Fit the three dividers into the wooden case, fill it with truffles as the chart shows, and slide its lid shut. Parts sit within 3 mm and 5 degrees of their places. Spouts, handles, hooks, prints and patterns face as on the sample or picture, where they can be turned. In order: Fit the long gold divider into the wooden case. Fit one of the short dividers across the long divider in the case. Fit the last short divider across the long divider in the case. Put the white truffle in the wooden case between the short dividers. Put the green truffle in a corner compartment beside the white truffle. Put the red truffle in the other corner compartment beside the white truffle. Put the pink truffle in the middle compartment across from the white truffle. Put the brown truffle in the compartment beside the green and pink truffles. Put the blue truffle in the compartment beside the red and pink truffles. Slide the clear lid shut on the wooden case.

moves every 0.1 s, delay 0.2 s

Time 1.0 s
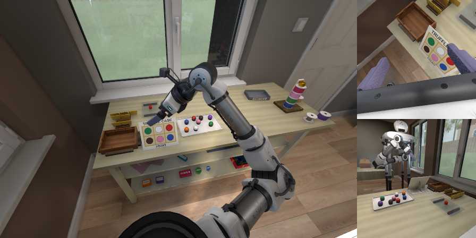C543 R482583351436574521531500595110e571600296

hold
B505498500
B516492500
B531485500
B543479500
B547477500
B544478500
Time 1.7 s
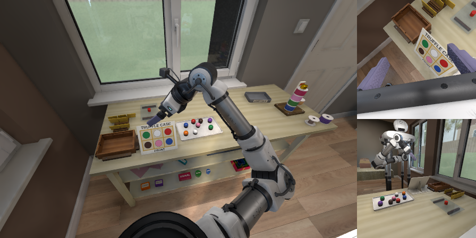C543 R482582351436574521531499595110e571600293

B534483500
B520490501
hold
hold
hold
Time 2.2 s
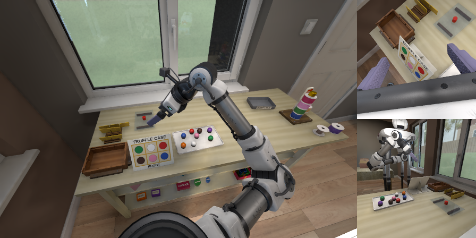C543 R482583351436574521531500595110e571600295

hold
hold
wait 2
R497501501500499500500
R491504504499497499500
R482507508497495498500e491492516
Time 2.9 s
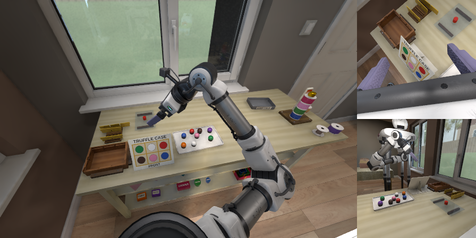C543 R482583351436574521531500595110e571600296

R472512511496492497500e487485523
R462516514496490496500e482481529
R455521516495488494500e475478535
R449524516495487493500e467476539
R444528515496486492500e462475539
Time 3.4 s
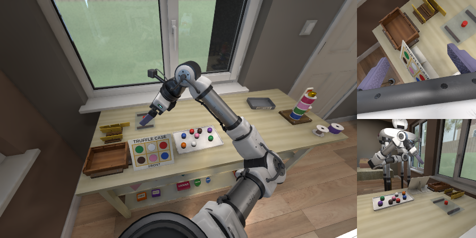C543 R470587356437577510520504598110e565594305

R442531514497487491500e455471539
R443532514499488490500
R445531514501488490500
R448529513502489490500
R453525512504490491500
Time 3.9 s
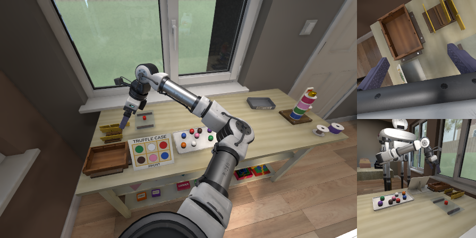C543 R442601364450586490498510600110e544581325

R459520512506492492500
R465515511506493493500
R471510510506494494500e467444503
R477506509505496495500e474441499
R486500508505498497500e480468499
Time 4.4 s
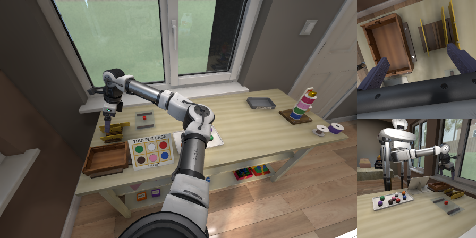C543 R417614371467594489480505598110e513570336

R491502503e490494500
R497501503
R499500501501500500500
hold
R500500500
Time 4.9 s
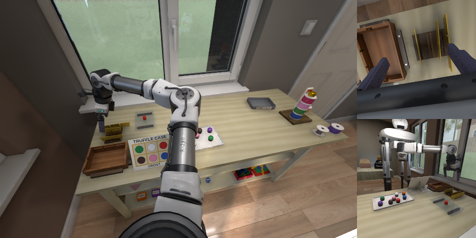C543 R411615374471596493477500597110e507561336

R501501501500500500460
R500505507500500500460
R498512515500500500460
R497522527
R496529537500500500460
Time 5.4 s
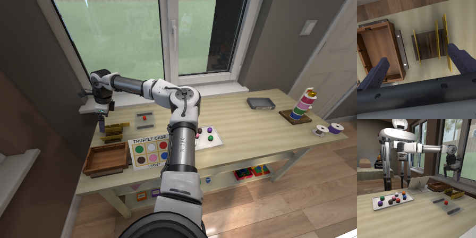C543 R411616375471596493477500597110e507562336

R496534539500501500460
R496535536501501500460
R497529525501500500460
R498520515501500500472
R499510507
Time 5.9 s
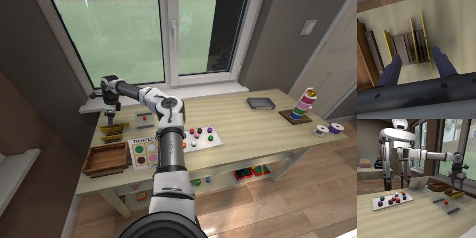C543 R409630392471596493477501597051e495572338

hold
hold
hold
R500507500
R500514499
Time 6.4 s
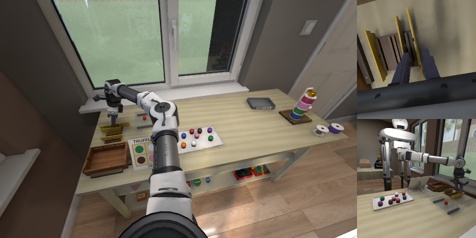C543 R408636396471596494477500597023e491576338

R500517499
R499514500
R499509500
R500504500
hold
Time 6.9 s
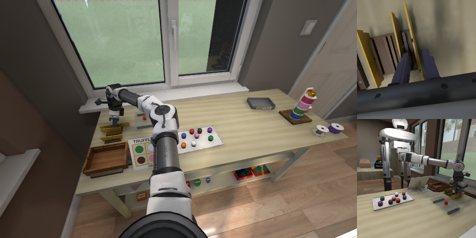C543 R408642396471596494477500597023e491579338

R501500500500500500476
R500500500
hold
hold
hold
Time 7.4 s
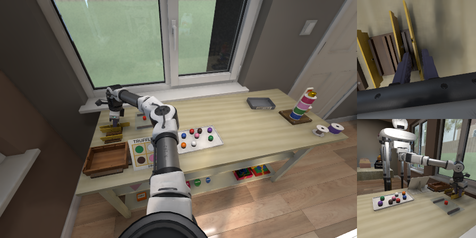C543 R408643396471596494477500597014e491579338

hold
hold
hold
R500493500
R500484500
R500475500
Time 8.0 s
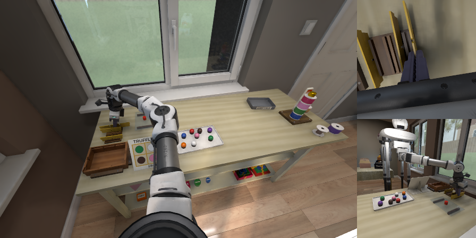C543 R408642396471596494477500597002e491579338

R500470497
R503472482
R507478465
R510486450
R511492441
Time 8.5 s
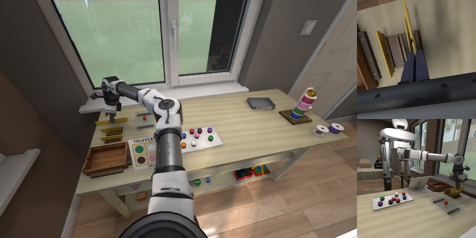C543 R409630391471596494477499597002e494573338

R512497436499501500500
R512499436
R511502437
R510505441
R509509453
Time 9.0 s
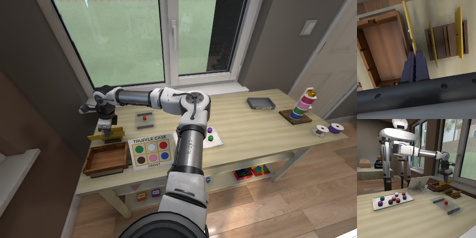C543 R415627360472596495479499598002e515565335

R506511468
R503514484
R501514494
R500509500
hold
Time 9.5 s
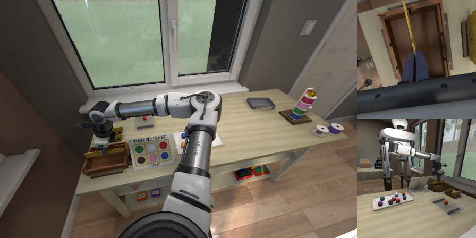C543 R418633342472596494479500598002e523564333

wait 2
R500501500
R500503500500501499500
R500505500500501498500
R500505501501500498500
R500505501501500498500
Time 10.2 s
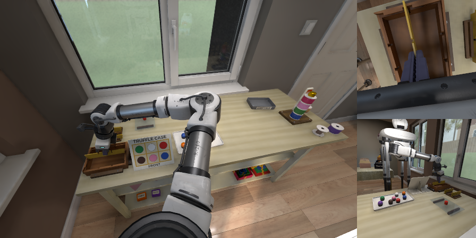C543 R418635342472596494479500598002e522564334

R500504500501500498500
R500505500500500498500
R500505500
R500506500
R500506500
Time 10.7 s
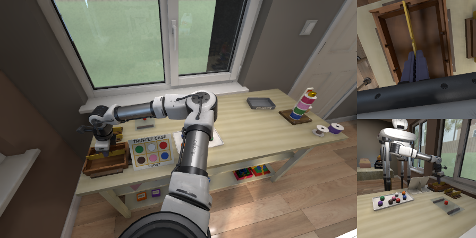C543 R418637343476597495479499598002e520564334

R499505499
R498505499
R498505499
R499505500
R500505500500500502500
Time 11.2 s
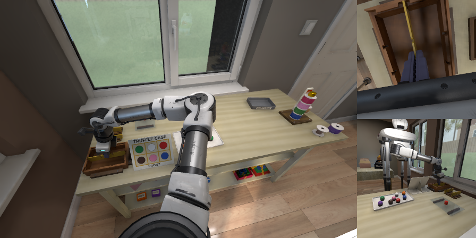C543 R418640343476597495479500598002e519565335

R501505500500500503500
R501505500499500504500
R501505500
R501505500
R501505500
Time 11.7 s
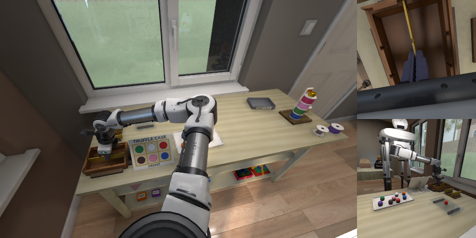C543 R418643343472596494479500598002e522568334

R500505500
hold
R500500500
hold
hold
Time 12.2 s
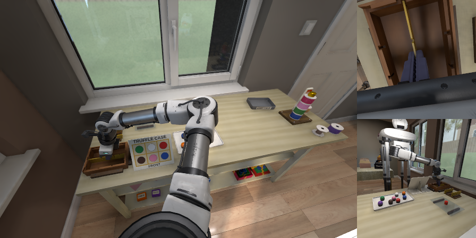C543 R418644343472596494479500598002e522569335

hold
hold
hold
R500500500500500500511
hold
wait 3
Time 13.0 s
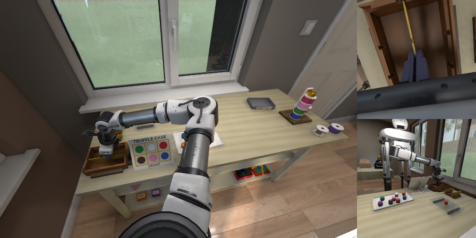C543 R418644343472596494479500598013e522569334

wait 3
R500493500
R500486500
R500480500
R499478502
R495479515500500499500
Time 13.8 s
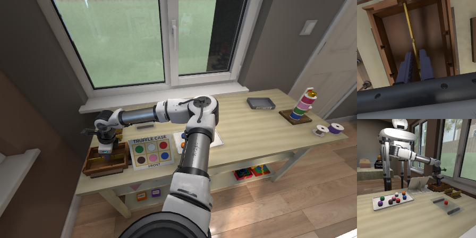C543 R418640342472596494479500598013e522566334

R490484530501500498511
R484491542501500497500
R482497548501500497500
R482503547501500497500
R484507542501500497500
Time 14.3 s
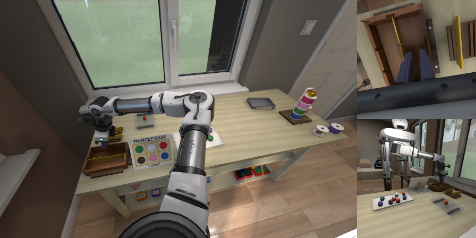C543 R414632353474596495479500598013e516564335

R489510530
R494510518
R498507508
R499502503
hold
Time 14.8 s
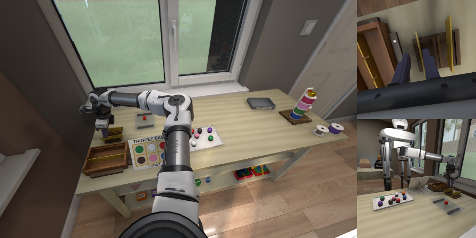C543 R407635372478597495479500598024e502569338

hold
R500508500
R500516500500500499500
R500519500
R500517501
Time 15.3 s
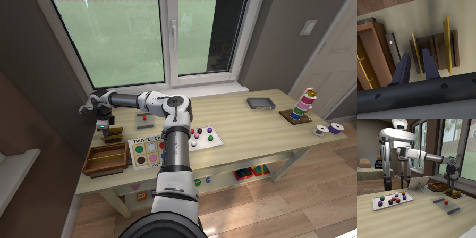C543 R407638372478597496479500598024e501570338

R501510501
R500504500
hold
R500500499500500500476
hold
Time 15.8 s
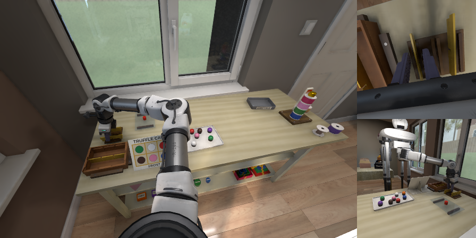C543 R407643372478598496479500598024e501573338

hold
hold
hold
hold
hold
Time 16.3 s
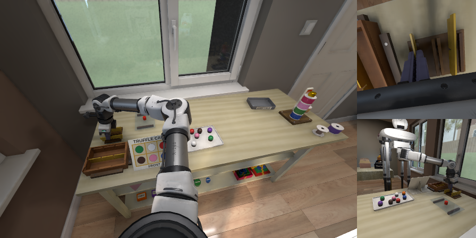C543 R407643372478598496479500598002e501573338

hold
R500493500
R500484500
R500476500
R500473500500502500500
R500476497500511500500
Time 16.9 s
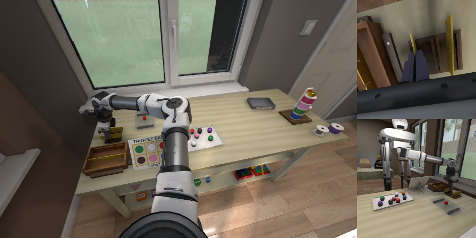C543 R407637372478598496479500598002e501570338

R501482493500520500500
R501488487500526500500
R501492484500528500500
R502495482500529500500
R502497481500529500500
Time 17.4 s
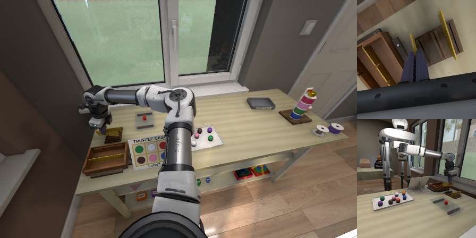C543 R407629368478598503509499600002e504563337

R502498481499529500500
R502499481499529500500
R502500481500529500500
R502501480500529500500e495489497
R502502480499530500500e495499500
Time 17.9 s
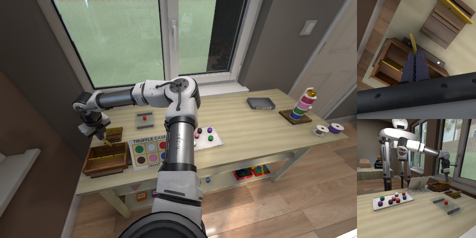C543 R408628358483597514562499579002e505551334

R503503481499530499500e493498500
R503504481500529499500e490495499
R502504482500528500500e492505502
R502507486500524500500e494511504
R502510491500518500500
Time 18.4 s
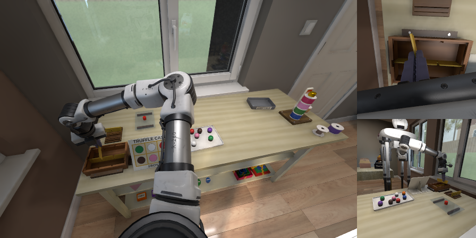C543 R410629348492597521593499537002e501550334

R501513495500510500500
R500513498
R500509500
hold
hold
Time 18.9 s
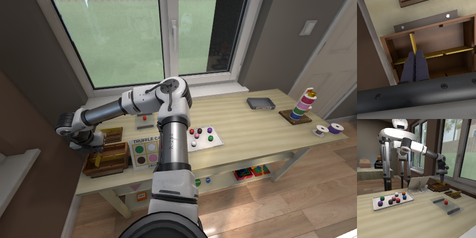C543 R410635345496597522598500520002e499553335

hold
R500501500
R500502500499500500500
R499504499498500499500
R499504500497500499500
R500505500
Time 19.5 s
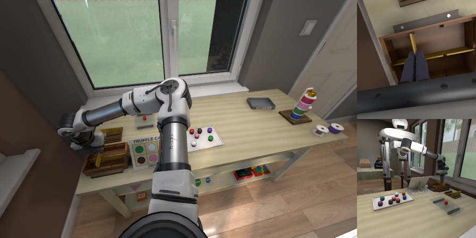C543 R410636345496598521598499520002e499555335

R501505500497500500500
R500505499
R500505500
R500506500
R500507501
